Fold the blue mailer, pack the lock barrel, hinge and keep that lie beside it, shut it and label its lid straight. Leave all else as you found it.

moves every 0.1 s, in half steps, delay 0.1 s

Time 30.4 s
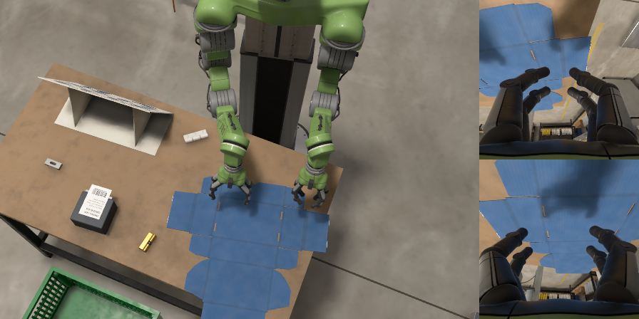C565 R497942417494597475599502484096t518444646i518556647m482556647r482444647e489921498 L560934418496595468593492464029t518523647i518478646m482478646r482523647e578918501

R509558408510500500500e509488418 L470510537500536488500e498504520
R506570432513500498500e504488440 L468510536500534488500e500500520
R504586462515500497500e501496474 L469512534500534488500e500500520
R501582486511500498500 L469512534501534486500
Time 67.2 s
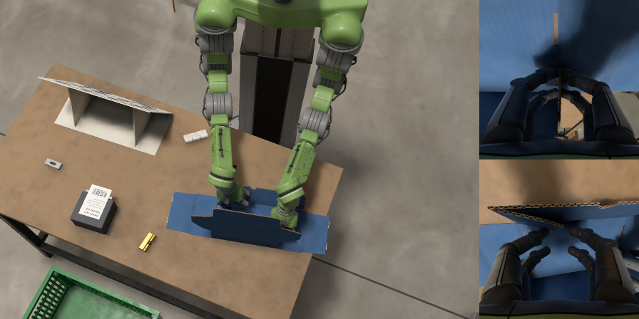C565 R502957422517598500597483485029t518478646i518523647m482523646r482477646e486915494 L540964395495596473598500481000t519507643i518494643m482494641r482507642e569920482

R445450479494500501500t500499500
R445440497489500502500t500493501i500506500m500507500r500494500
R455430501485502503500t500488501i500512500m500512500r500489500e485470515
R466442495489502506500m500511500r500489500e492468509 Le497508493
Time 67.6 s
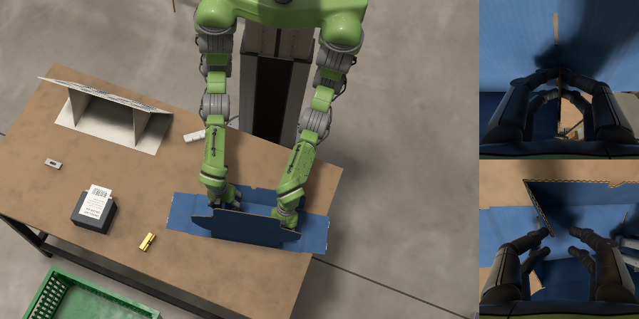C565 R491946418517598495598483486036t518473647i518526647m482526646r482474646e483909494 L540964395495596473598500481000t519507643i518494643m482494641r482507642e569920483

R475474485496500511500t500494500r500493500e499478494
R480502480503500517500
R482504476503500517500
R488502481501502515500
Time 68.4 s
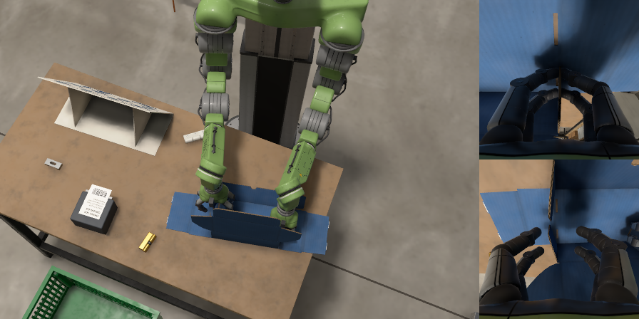C565 R484941413504600492599495485053t518465647i518535647m482535646r482465646e483906490 L540964395495596473598500481000t519507643i518494643m482494641r482507642e569921482

hold
R502528500505500505500
R502552500508502510500t500503500i500497500m500497500r500503500
R502558500509502508500t500502500
R500546500t500507499i500490499m500490499r500510499
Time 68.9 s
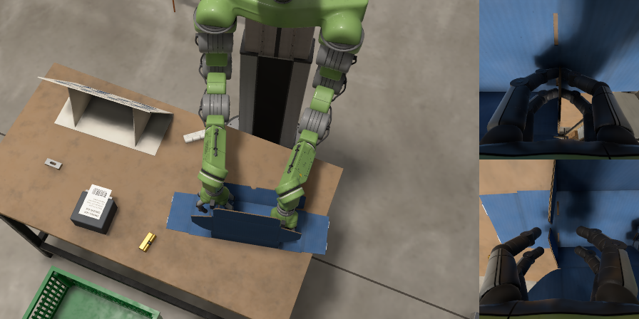C565 R484948413500600496599500484051t518467647i518534647m482534646r482466647e484909489 L540964395495596473598500481000t519507643i518494643m482494641r482507642e569921482

R498542502t500505500i500496500m500496500r500504500
R498542502t500509500i500492500m500493500r500507500
R498534500t500511500i500490500m500490500r500510500
R498524500t500512500i500488500m500489500r500511500
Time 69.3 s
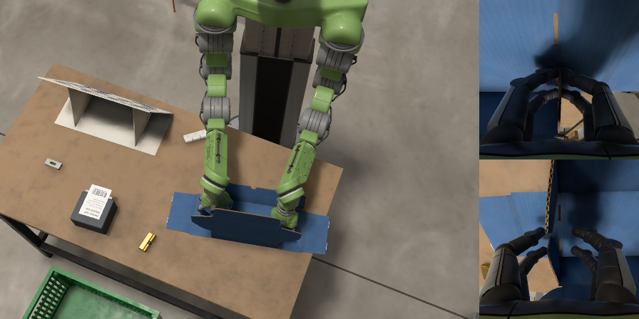C565 R484957414499600497599500484035t518475647i518526647m482526646r482474646e484914490 L540964395495596473598500481000t519507643i518494643m482494641r482507642e569921482

R498512500t500505500i500495500m500490500r500510500
Rt500504500i500495500m500496500r500504500
hold
Rt500508497i500489496m500491496r500509496
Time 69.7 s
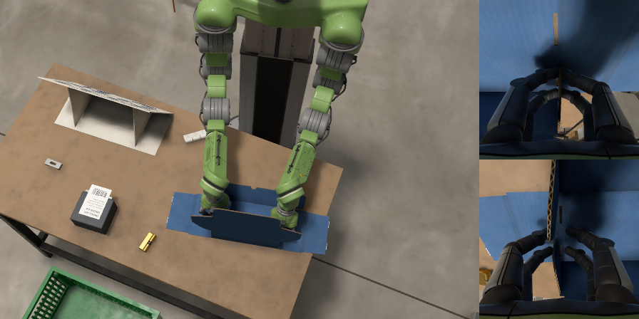C565 R483959414499600497599500484017t518484647i518517647m482516646r482483646e484915490 L540964395495596473598500481000t519507643i518494643m482494641r482507642e569921482

Rt500514494i500481492m500482492r500518492
Rt500515493i500479490m500479490r500521490
Ri500485493m500486494r500515494
Rt500510496
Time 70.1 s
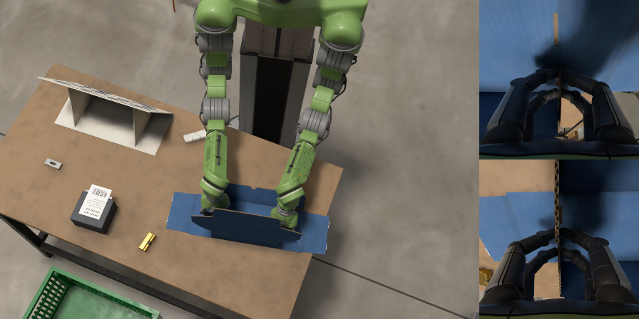C565 R483959414499600497599500484000t518492644i518506643m482507643r482493643e484915490 L540964395495596473598500481000t519507643i518494643m482494641r482507642e569921482

Ri500487494
hold
R500502498m500487494
R502512492
R502524488499500504500
R509534487502500511500
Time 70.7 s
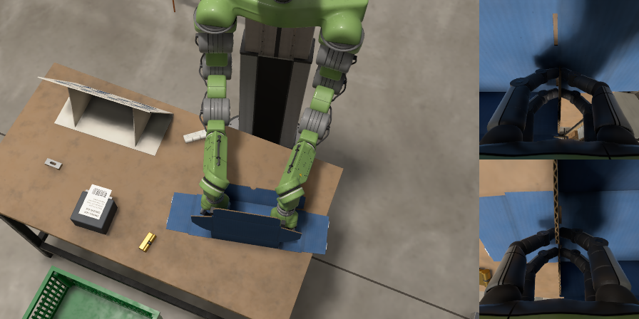C565 R483960413498600496599501484000t518492644i518506643m482506643r482493643e484915489 L540964395495596473598500481000t519507643i518494643m482494641r482507642e569921482

R515538489505500517500
R517540495504500519500
R516542503503502515500
R513546509
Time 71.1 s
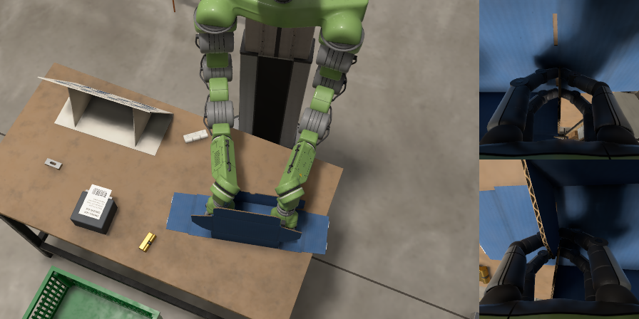C565 R486965411487599497598513484000t518492644i518506643m482505642r482492643e488917488 L540964395495596473598500481000t518507643i518494643m482494642r482507642e569921482

R508548512504500503500m500490496r500515493
R505546513m500489496 L502526502
hold
hold
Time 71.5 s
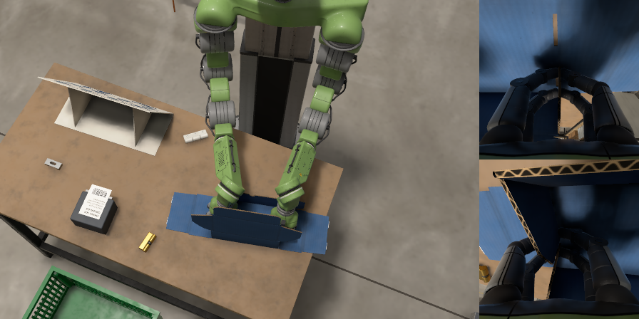C565 R487966411485599497598515484000t518491644i518505642m482505641r482491643e488917488 L540964395495596473598500481000t518507643i518494643m482494642r482507642e569921482

Rt501517492i500479489m500481490r500524487 L502510502t500491496i500514493m500513494r500486494
Rt501519490i500476486m500478487r500527484 L502498502t500501500i500501500m500501500r500499500
Rr500528484 L502496500i500499500m500499500r500501500
Rm500478487 L502490500506500499500t500501499i500499499
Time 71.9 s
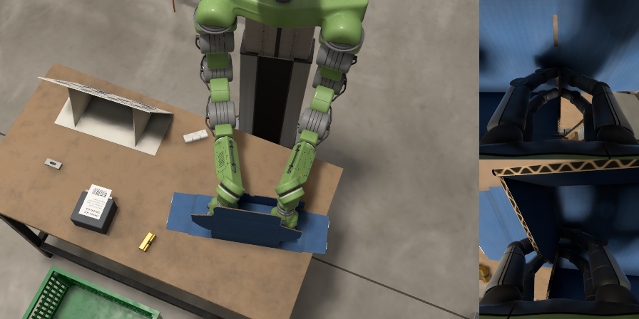C565 R487966411484599498598515484000t518492643i518505642m482504641r482491643e489917488 L540964396495597475598500481001t518509644i518492644m482492643r482509643e569920482

Ri500476486 L502452502510498502500t500501499i500499499m500499499r500501499
L501410506513498505500t500502500i500498500m500499500r500502500
L501384506515498507500t500509502i500489501m500490502r500510502
L504392509519496508500t500511503i500488502m500487503r500511503
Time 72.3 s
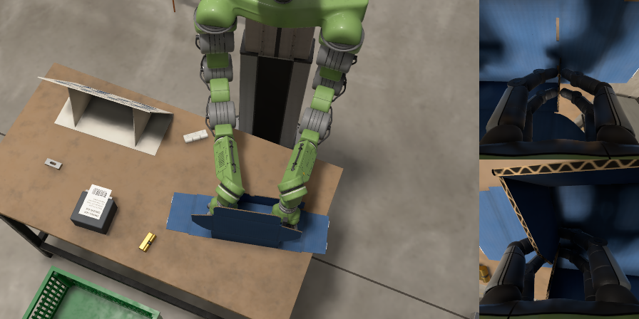C565 R487966411484599498598515484000t518492643i518505642m482504641r482491643e489917488 L540949397492598482598504482008t518512644i518488644m482489643r482512643e568912478

R503544515498500500500 L516428513520488512500t500510502i500490502m500489503r500510503
R503542515492500500500 L526472522521480517500t500506501m500494502r500506502
R503542515488500500500 L533498527520476520500t500503501i500497501
R505542515488500500500 L535502528520476520500m500498501r500502501
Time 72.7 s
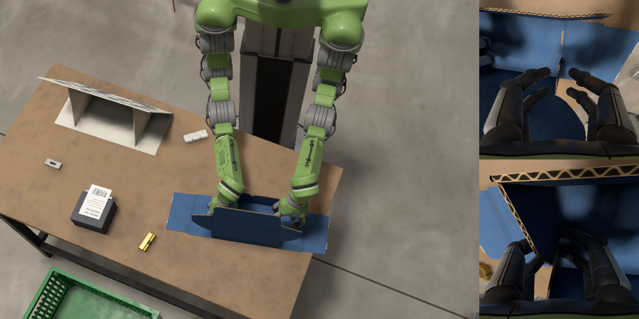C565 R487966411483598492597515483000t518492643i518504642m482504641r482491644e489919491 L545939402483598493598517496028t518522646i518478646m482478646r482522646e572903477

R505542515492500498500 L534502525520476520500e528494512
L534502525520476520500e529502510
L533502527520474520500e528506512
L535502528520474520500e528504514
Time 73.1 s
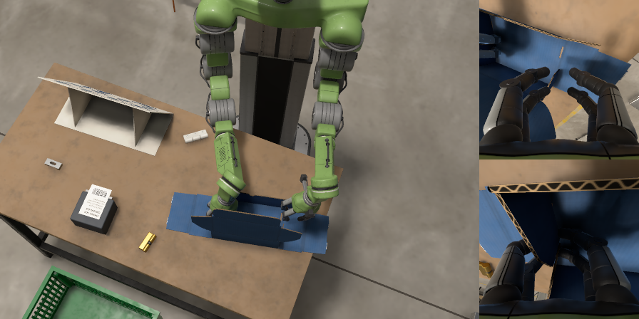C565 R487965411483598489597515483000t518492643i518504641m482504641r482491644e489920492 L551940408469595501594531516029t518523647i518478646m482477647r482523647e578903480

L534504525520474520500e526506513
L532510523521474519500e524508511
L529514520521474517500e521508508
L525516517522474515500e517508508
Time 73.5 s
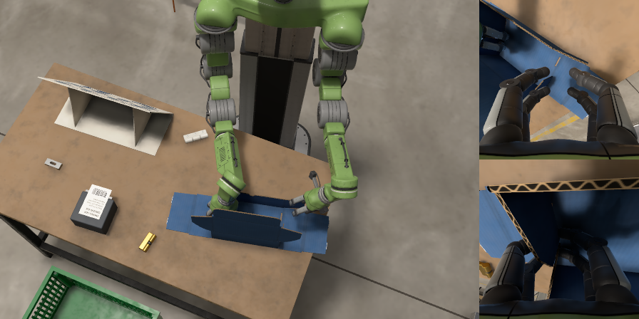C565 R487965411483598489597515483000t518492643i518504641m482504641r482491644e488920492 L558941413455589507584539538029t518523647i518478646m482477647r482523647e583904483

L522520513522472513500e515510505
L520524510522472511500e514510503
L519526508522472511500e514510503
L519526508522472511500e514508503
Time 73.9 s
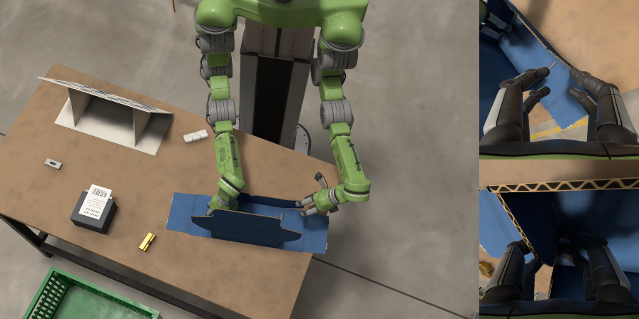C565 R487965411483598489597515483000t518492643i518504641m482504641r482491644e489920492 L562945415446583510571539559029t518523647i518478646m482477647r482523647e586907484

L519528508523472509500e512508502
L519526508523472509500
L517528508523472509500
L517526508523472509500
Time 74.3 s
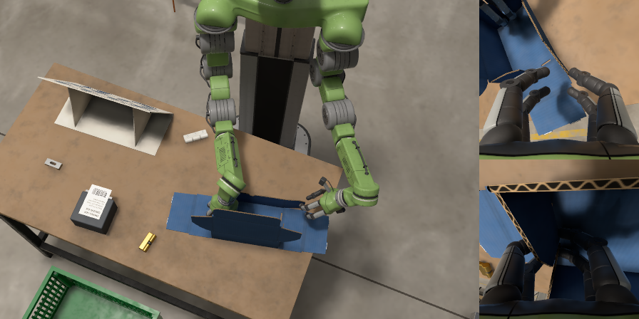C565 R487965411483598489597515483000t518492643i518504641m482504641r482491644e489920492 L565950417438577512554532578029t518523647i518478646m482477647r482523647e588908484

L516528509523472509500
L513526509521474508500
L480524506515482505500
L447518501508494500500
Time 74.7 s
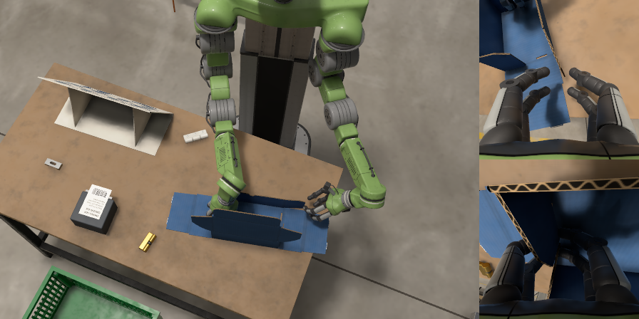C565 R487965411483598489597515483000t518491643i518504641m482504641r482491644e489920492 L566956419431572511538522590029t518523647i518478646m482477647r482523647e590909486

L440510482497508495500
L455500460485520493500
L470496449479526494500
L472496449477524493500
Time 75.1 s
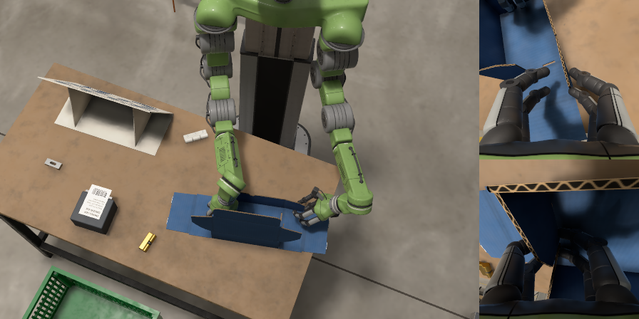C565 R487965411483598489597515483000t518491643i518504641m482504641r482491644e489920492 L557957412436576514549526583029t518523647i518478646m482477647r482525647e587910480

L482498470485516495500
L492498488r500498500
Lr500499500
hold
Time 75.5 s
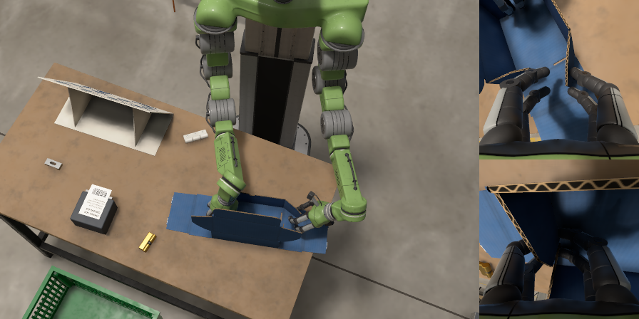C565 R487965411483598489597515483000t518491643i518504641m482504641r482491644e489920492 L555956408439578513555530578030t518524647i518478646m482477647r482523647e586910476

Lr500501500
Lr500501500
Lr500501500
L498500502t500498499r500499500
Lr500499500
hold
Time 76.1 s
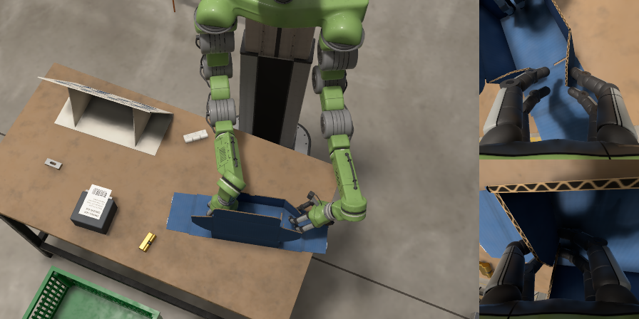C565 R487965411483598489597515483000t518491643i518504641m482504641r482491644e489920492 L555956408439578513555530578030t518523646i518478646m482477647r482523647e586910477

hold
L487498493491510496500
L476496487481522494500
L471496484477530491500
L470498486477530491500
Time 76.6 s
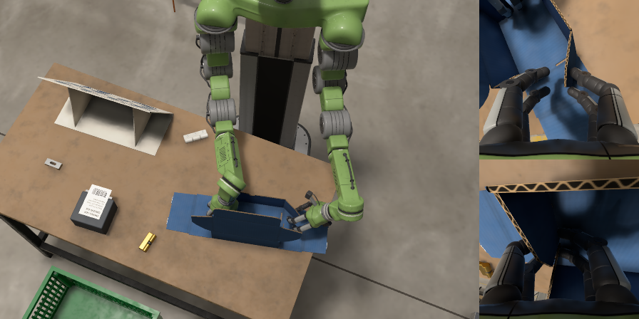C565 R487965411483598489597515483000t518491643i518504641m482504641r482491644e489920492 L552956407442581512563535569030t518523646i518478646m482477647r482523647e583911475

L470498488479528492500
L467496489479528492500
L466498495480530490500t500498500
L465498499480532490500
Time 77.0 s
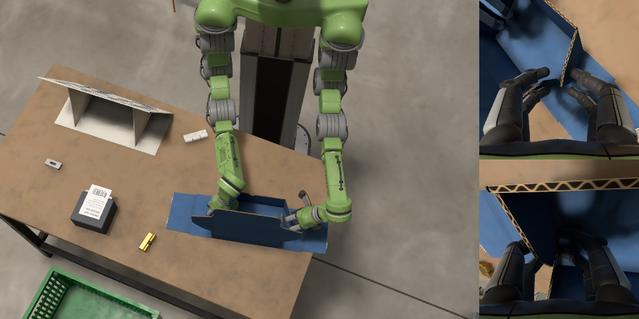C565 R487965411483598489597515483000t518491643i518504641m482504641r482491644e489920492 L547955404450586511578539548029t518523646i518478646m482477647r482523647e580912473

L465498503482532490500
L464500505484530489500t500499501
L464500507484530489500
L463500509484532489500t501500500
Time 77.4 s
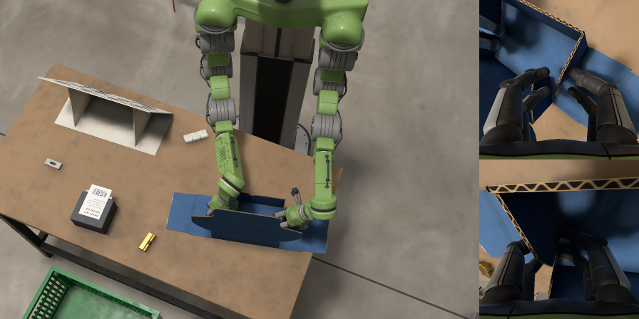C565 R487965411483598489597515483000t518491643i518504641m482504641r482491644e489920492 L540955405460591510590537525028t518522647i518478646m482477647r482523647e575912473

L464502515484532489500
L463504521486532487500
L462506527486532487500t499500500
L461506529487530485500
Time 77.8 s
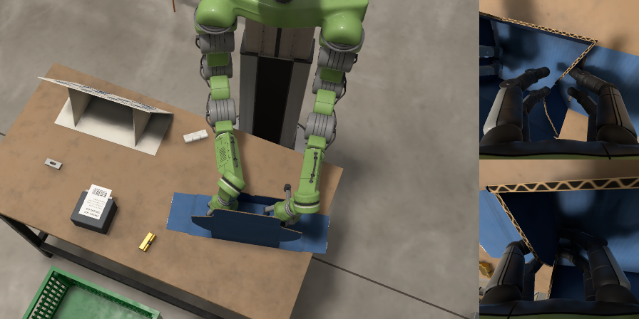C565 R487965411483598489597515483000t518491643i518504641m482504641r482491644e489920492 L533956408470595508595530499029t519522647i518478646m482477647r482523647e570914476

L463510543491520484500
L467510550495510483500
L491498513497504487500
L517478465t501500500
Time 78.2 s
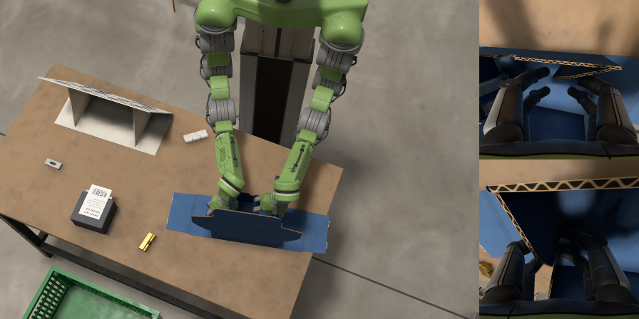C565 R487965411483598489597515483000t518491643i518504641m482504641r482491644e489920492 L526957416482598506597518485029t518523647i518478646m482477647r482523647e566915480

L540456465496500501500
L550440496491500502500
L547428508487500502500
L546426497485500501500
